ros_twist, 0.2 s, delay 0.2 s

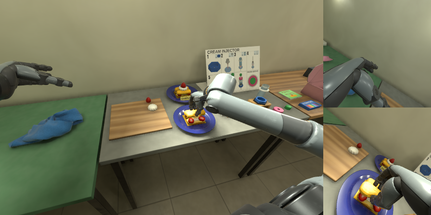R 513 -379 86, 1 0 -100, 99 -15 1, 24, tips 17 25 123, 25 66 124, 6 64 125, -13 40 66. L 573 112 332, 49 -70 -52, -84 -55 -5, 96, tips 17 13 122, 29 -106 123, 6 -107 125, -18 -107 121. Base. Head -23 39. Camera 128 -34 504, 71 -31 -63, -40 -92 0

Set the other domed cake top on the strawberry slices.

right_twist: {linear: {x: -0.003, y: -0.004, z: -0.002}, angular: {x: 0.00, y: 0.00, z: 0.00}}
right_gripper: {position: 0.021}
right_thumb: {thumb_x: 0.000, thumb_y: 0.000, thumb_z: 0.000}
right_index: {index_x: 0.000, index_y: 0.000, index_z: 0.000}
right_middle: {middle_x: 0.000, middle_y: 0.000, middle_z: 0.000}
right_ring: {ring_x: 0.000, ring_y: 0.000, ring_z: 0.000}
left_twist: {linear: {x: 0.000, y: 0.000, z: 0.000}, angular: {x: 0.00, y: 0.00, z: 0.00}}
left_gripper: {position: 0.096}
left_thumb: {thumb_x: 0.000, thumb_y: 0.000, thumb_z: 0.000}
left_index: {index_x: 0.000, index_y: 0.000, index_z: 0.000}
left_middle: {middle_x: 0.000, middle_y: 0.000, middle_z: 0.000}
left_ring: {ring_x: 0.000, ring_y: 0.000, ring_z: 0.000}
cmd_vel: {linear: {x: 0.000, y: 0.000}, angular: {z: 0.00}}
head: {pan: 0.00, tilt: 0.00}
